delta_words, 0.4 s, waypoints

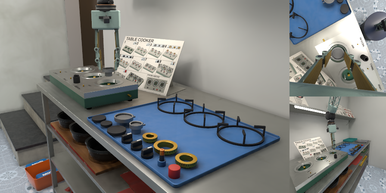R -170 250 1269, 0 100 -2, -100 0 1, 58. Base. Camera 427, 0 30 95, 100 0 0

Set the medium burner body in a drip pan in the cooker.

R left 2 down 18 away 18 tipaway 1 close 9 B500500500
